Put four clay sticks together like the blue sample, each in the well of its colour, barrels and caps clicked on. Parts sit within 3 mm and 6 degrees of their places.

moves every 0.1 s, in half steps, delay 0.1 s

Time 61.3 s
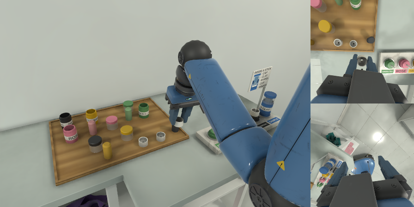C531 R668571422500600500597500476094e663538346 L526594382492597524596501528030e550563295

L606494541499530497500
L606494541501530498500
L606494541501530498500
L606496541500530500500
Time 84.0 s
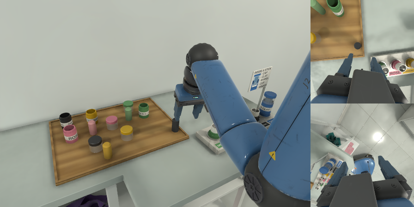C531 R668571422500600500597500476094e663538346 L525597390493595529597499524055e549563298

L391498512505478503500
L388498513507478504500
L388498513507480504500
L389498511505480503500
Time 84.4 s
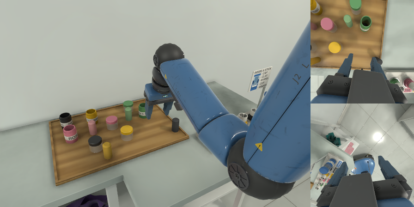C531 R668571422500600500597500476094e663538346 L498597393486594532591499541055e542562306

L391498512505478503500
L390500514504478505500
L388498513504478505500
L389498511505480503500
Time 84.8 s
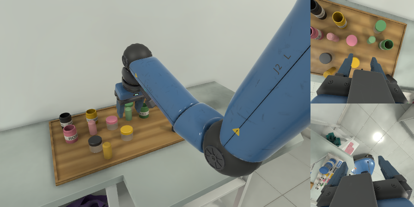C531 R668571422500600500597500476094e663538346 L476597396480593532585500553055e535559313

L391498512506480506500
L390498514506478506500
L388498513504478505500
L389498511504480505500
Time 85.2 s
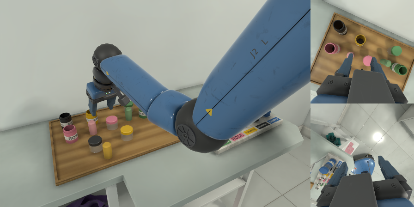C531 R668571422500600500597500476094e663538346 L452596399472591532575499566055e524554320

L393498511504480505500
L399498510504480505500
L413500509504484505500
L432502509502486504500
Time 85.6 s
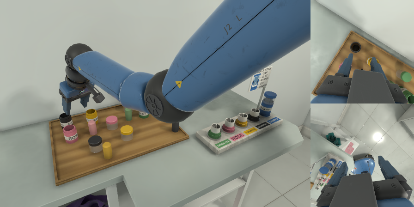C531 R668571422500600500597500476094e663538346 L429596401465589530565499576055e510544328

L452508507501490503500
L469512505501494503500
L487512502
L497508501
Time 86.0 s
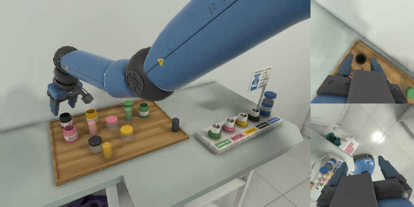C531 R668571422500600500597500476094e663538346 L419598402462588529560500580055e502536333

L500504500
hold
hold
L500510500
L499524502
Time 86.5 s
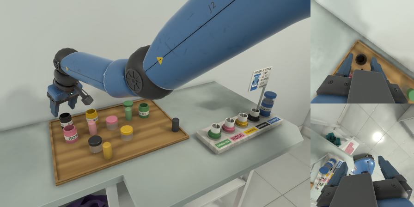C531 R668571422500600500597500476094e663538346 L419600402462588529560500580055e501535334

L499538502
L500546500
L501536498
L501518498
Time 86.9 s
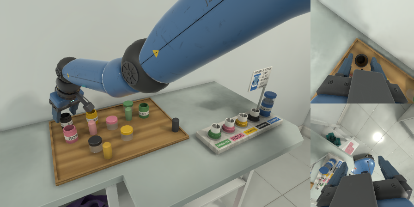C531 R668571422500600500597500476094e663538346 L419607403462588529560500580055e499532336

L500506500
L500500500
hold
L501500498500500500481
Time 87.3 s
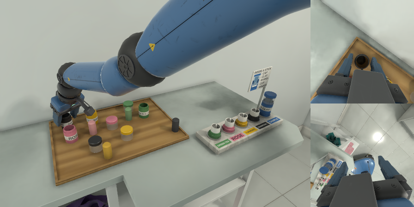C531 R668571422500600500597500476094e663538346 L419610403462588529560500580055e498530336

L500500500
hold
hold
hold
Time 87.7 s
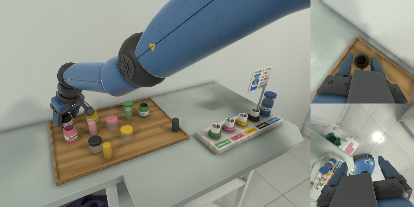C531 R668571422500600500597500476094e663538346 L419610403462588529560500580055e498530336

hold
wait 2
L500500500500500500495
hold
hold
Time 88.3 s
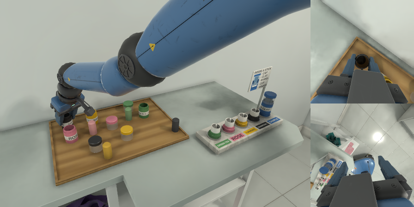C531 R668571422500600500597500476094e663538346 L419610403462588529560500580040e498530337

L500488500
L503474499
L507456500
L518442501500504500500
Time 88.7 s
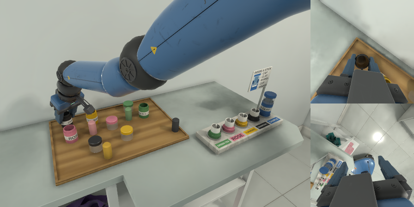C531 R668571422500600500597500476094e663538346 L419606403462588529560500580040e500534334

L543440502500508500500
L567446505500510500500
L588464505500514500500
L600480508500518500500
